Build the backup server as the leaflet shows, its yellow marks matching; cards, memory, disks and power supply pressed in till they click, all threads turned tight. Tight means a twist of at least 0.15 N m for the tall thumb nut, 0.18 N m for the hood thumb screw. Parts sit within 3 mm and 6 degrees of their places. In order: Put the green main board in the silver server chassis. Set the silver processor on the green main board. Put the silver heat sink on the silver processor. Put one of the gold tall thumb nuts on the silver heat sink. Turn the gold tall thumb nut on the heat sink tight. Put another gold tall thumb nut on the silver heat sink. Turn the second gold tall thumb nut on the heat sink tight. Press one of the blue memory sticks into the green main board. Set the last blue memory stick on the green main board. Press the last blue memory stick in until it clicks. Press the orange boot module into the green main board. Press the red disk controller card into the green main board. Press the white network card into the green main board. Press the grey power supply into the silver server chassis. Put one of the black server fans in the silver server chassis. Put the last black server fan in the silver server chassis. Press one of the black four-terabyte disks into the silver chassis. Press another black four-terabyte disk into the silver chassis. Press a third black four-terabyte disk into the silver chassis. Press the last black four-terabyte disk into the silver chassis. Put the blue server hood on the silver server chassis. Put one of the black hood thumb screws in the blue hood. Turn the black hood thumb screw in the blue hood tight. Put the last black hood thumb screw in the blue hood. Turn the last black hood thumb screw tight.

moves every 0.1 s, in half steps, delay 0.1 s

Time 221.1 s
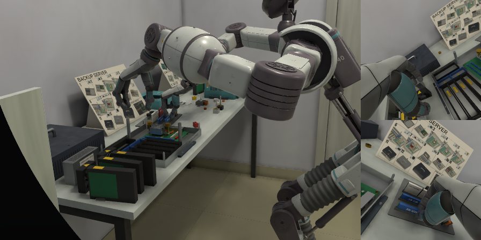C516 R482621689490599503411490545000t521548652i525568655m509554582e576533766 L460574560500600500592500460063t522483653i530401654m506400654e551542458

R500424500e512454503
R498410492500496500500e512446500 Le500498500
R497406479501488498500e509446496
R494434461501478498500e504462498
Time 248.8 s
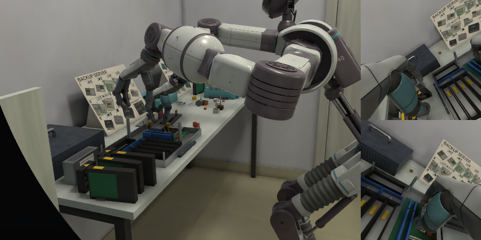C516 R474607623496600502411495546017t521532653i523583655m509555593e533525717 L460574560500600500592500460063t522483653i530401654m506400654e551542458

Rt500501500
hold
R501498503i500498500
R503486511t500503500i501496500
R505474527497500501500t500504500
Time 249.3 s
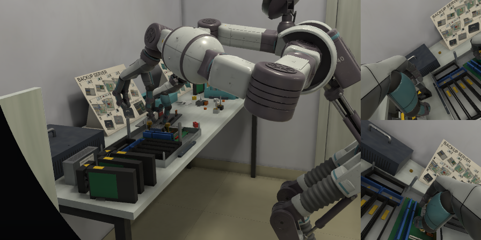C516 R474606623496600502411495546016t522533653i523583655m509555593e533525717 L460573560500600500592500460063t522483653i530401654m506400654e551542458

R508474555493500503500t500504500e536484563
R515480582491500504500t500506499i500493499m500500499e554490591
R517490601490500505500t500499500i500499500m500499500e566502605
R520498607490500505500t500501500i500498500e576510609
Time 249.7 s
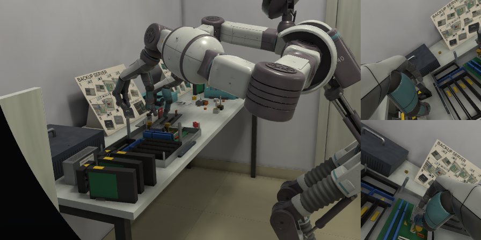C516 R475601633494600499411495546009t522537653i524578655m509555593e540522729 L460573560500600500592500460063t522483653i530401654m506400654e551542458

R519502609491500504500t500499501i500503501m500500501e583510604
R519504609489500503500e592514602
R517506608488500504500e596520595
R519506609490500505500e602518590
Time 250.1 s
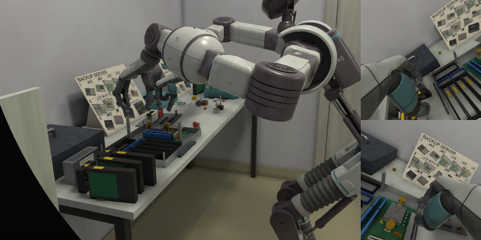C516 R479601655491599491412496546009t522537653i524578655m509554593e558524751 L460574560500600500592500460063t522483653i530401654m506400654e551542458

R519504609490500505500e606520583
R519502609490500505500e610522576
R520508607489500503500e614524571
R517504608490500505500e612516558
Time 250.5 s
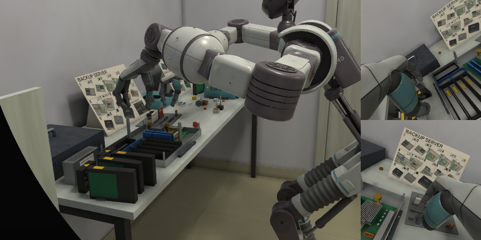C516 R483602678487598484412496547009t522537653i524579655m509554593e580529768 L460574560500600500592500460063t522483653i530401654m506400654e551542458

R517504608490500505500
R519506609490500505500
R520510607488500504500e612522540
R518514603490500505500e602516529 Le497504501
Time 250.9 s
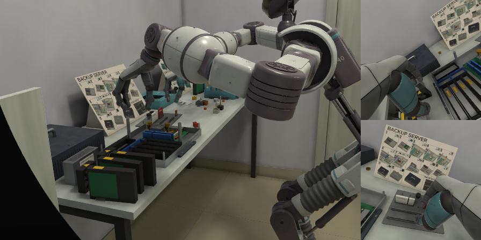C516 R487603700484596476412497547009t522537653i524579655m509554593e603533779 L460573560500600500592500460063t522483653i530401654m506400654e551542458

R515524582492500505500e578518518
R509532560493500503500 Le500490500
R507544530e523522505
R503542511e502514501
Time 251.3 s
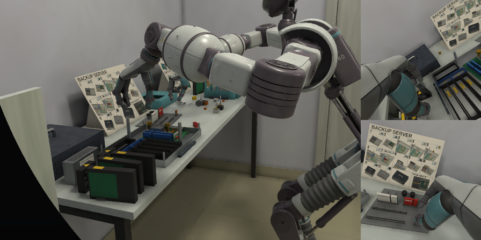C516 R490607717481594470412497547009t522537653i524579655m509554593e620537783 L460573560500600500592500460063t522483653i530401654m506400654e551541458

R496514500e494498499
R501510498e500508500
Le500494500
Re502502501
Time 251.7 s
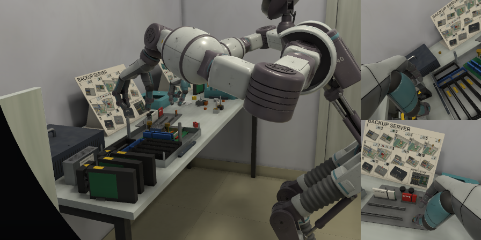C516 R490612718481593470412497547009t522537653i524579655m509554593e620539784 L460573560500600500592500460063t522483653i530401654m506400654e551542458

hold
hold
R500516500
R500526500
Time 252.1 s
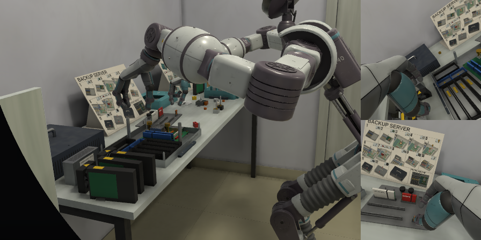C516 R491613718481593470412497547009t522537653i524579655m509554593e621539784 L460573560500600500592500460063t522483653i530401654m506400654e551542458

R500536500
R497536501502500501500
R500534500e492512497
R500526500e496506500
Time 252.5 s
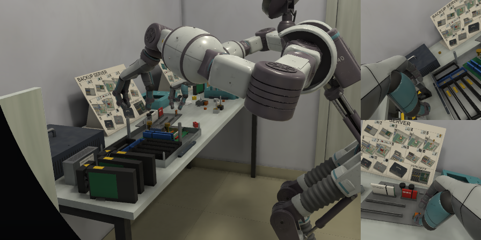C516 R490619718481594470412497547009t522537653i524579655m509554593e620542784 L460573560500600500592500460063t522483653i530401654m506400654e551542458

R500514500e494500499
Re497500501
hold
hold
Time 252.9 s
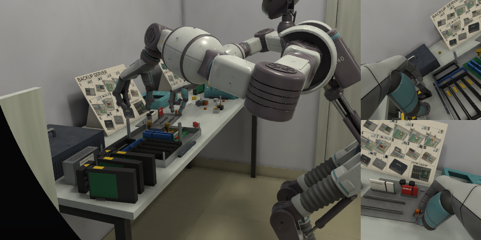C516 R490623718481594470412497547009t522537653i524579655m509554593e619543783 L460573560500600500592500460063t522483653i530401654m506400654e551543458

Rt500503500i500497500
Rt499506500i500494500
Rt500506500i501493500
Rt500505500i501493500
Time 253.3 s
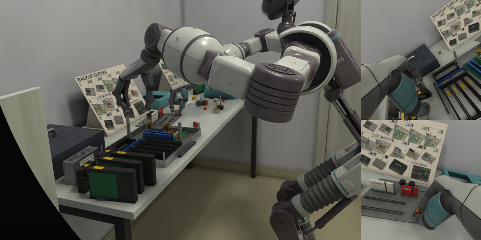C516 R490623718481594470412497547005t522540653i524576655m509554593e619543784 L460573560500600500592500460063t522483653i530401654m506400654e551543458

Rt500505500i501493500
Rt500505500i501493500
Rt500501499i500496499
Rt501512495i502486494m500500498
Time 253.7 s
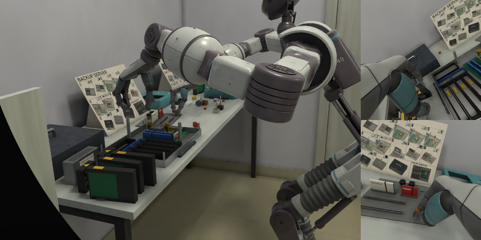C516 R490623718481594470412497547000t521545654i525569656m509554593e619543784 L460573560500600500592500460063t522483653i530401654m506400654e551543458

Rt503526489i504475488m500499496
Rt505537484i507468483
Rt505534485i506468483m500500496
R498496499m500500496e497488498 Le503488499
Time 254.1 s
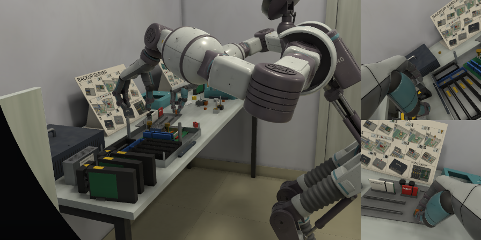C516 R490623718481594470412497547000t522547653i527566655m509554590e619543784 L460573560500600500592500460063t522483653i530401654m506400654e551543458

R500482500m500500496
R500462500m500500496
R502444501
R499424494m500500496e511468502
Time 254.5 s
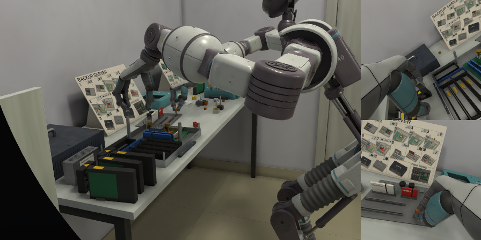C516 R491619718481594470412497547000t521547652i525567655m509554585e619540783 L460574560500600500592500460063t522483653i530401654m506400654e551541458

R499414478e495458497
R499416457501502498500m500500496 Le500500500
R496440427499506497500
R493460401500506500500
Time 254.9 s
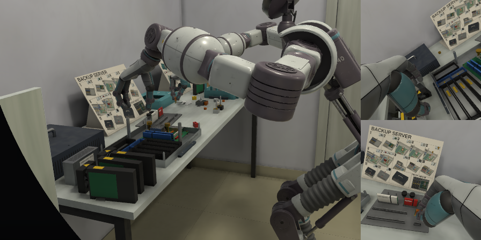C516 R491603714481594471412497547000t521547652i525567655m509554581e619533783 L460574560500600500592500460063t522483653i530401654m506400654e551542458

R496492389501506498500m500502499
R493498387500508500500
R493504387500508500500e397496464
R495504388500506500500e394492455 Le500500500
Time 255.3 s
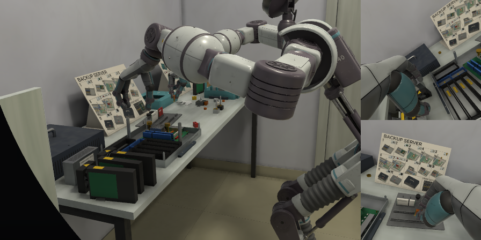C516 R489598693479594472415497552000t521547652i525567655m509556579e602531779 L460574560500600500592500460063t522483653i530401654m506400654e551541458

R496504386501506498500e393492449
R496502386501508498500e389494440
R497510387501508498500e389502433
R495510388500506500500e395502427
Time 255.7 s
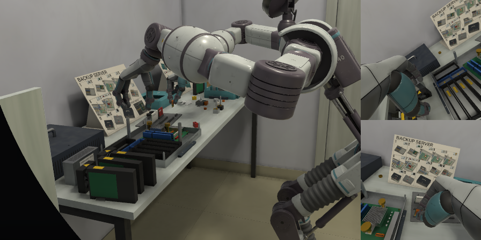C516 R488599670478594473418497557000t520547652i525567655m509556579e579530768 L460574560500600500592500460063t522483653i530401654m506400654e551541458

R494522393500506500500e400512423
R495530402500506500500e410520425
R500556436e438538445
R499566471e469542471
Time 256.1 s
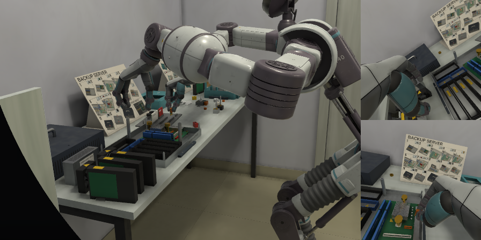C516 R487603647477594474420498560000t520547652i525567655m509556579e558532753 L460574560500600500592500460063t522483653i530401654m506400654e551541458

R500562496e489538491
R501544503t507532486e496528495
R502522501
R500508500
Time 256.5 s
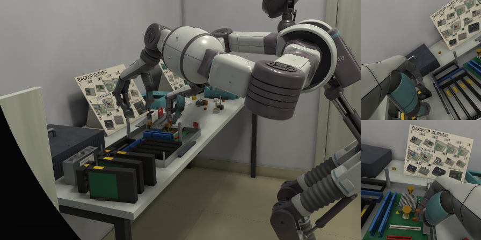C516 R487615644477594474421498561000t521547652i525567655m509556579e554539749 L460574560500600500592500460063t522483653i530401654m506400654e551542458

R500500500
hold
R500500500
R500504500499498502500
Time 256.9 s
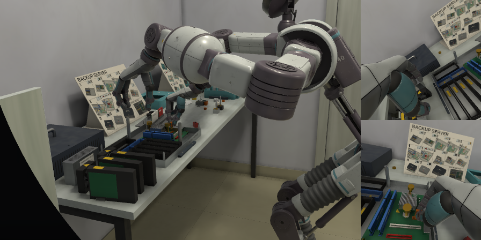C516 R487616644477594474421498561000t521547652i525567655m509556579e554540749 L460573560500600500592500460063t522483653i530401654m506400654e551541458

R500510500501496503500
R502514501501496503500
R502516501
R500516500
